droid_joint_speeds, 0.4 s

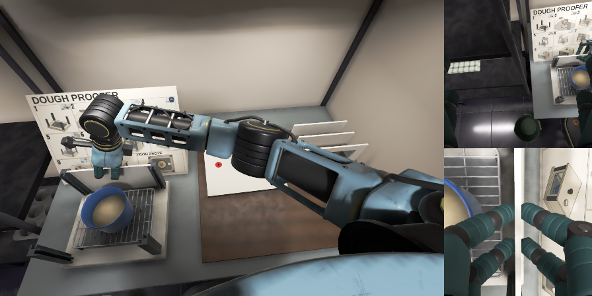R joints 62 -9 -68 62 56 -77 77, 497 168 152, 12 33 -94, 97 -25 4, 1, tips 18 -8 131, 19 8 131, -19 8 131, -19 -9 131. L joints 39 105 26 91 -68 106 -98, 330 465 658, 72 -12 -68, -28 -95 -13, 112, tips 19 66 131, 19 -66 131, -19 -66 131, -19 66 131. Torso joints 865. Base. Head -20 54. Camera 121 -22 655, 55 -20 -81, -34 -94 0

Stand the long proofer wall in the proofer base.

[0.00, 0.00, 0.00, 0.00, 0.00, 0.00, 0.00, 0.85, 0.000, -0.020, -0.002, 0.000, 0.024, -0.001, 0.000, 0.020, -0.001, 0.000, -0.022, -0.003, 0.00, 0.00, 0.00, 0.00, 0.00, 0.00, 0.00, 0.00, 0.000, 0.000, 0.000, 0.000, 0.000, 0.000, 0.000, 0.000, 0.000, 0.000, 0.000, 0.000, 0.000, 0.000, 0.000, 0.000, 0.00, 0.00]
